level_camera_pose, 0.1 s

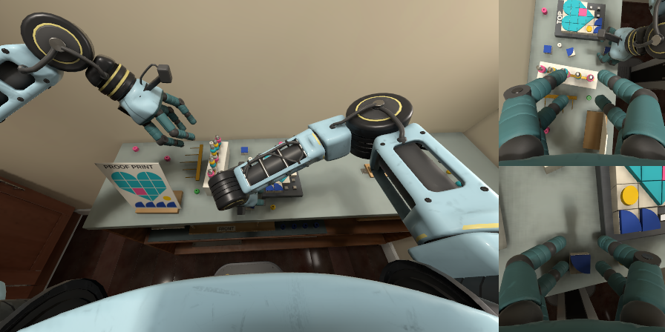R 3 534 230, 22 92 32, 97 -21 -8, 36, tips 19 -26 131, 19 26 131, -19 26 131, -19 -26 131. L -155 297 300, 52 85 6, 12 0 -99, 35, tips 19 26 131, 19 -26 131, -19 -26 131, -19 26 131. Base. Head -3 56. Camera 571, 0 83 55, 100 0 0
R501634308522592532597479492036t500500500i500500500m500500500r500500500 L461574325552585506512500401035t500500500i500500500m500500500r500500500 B500500500 E500500

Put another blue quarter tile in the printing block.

R501636308522592532597479492036 Lm500500499r500500499
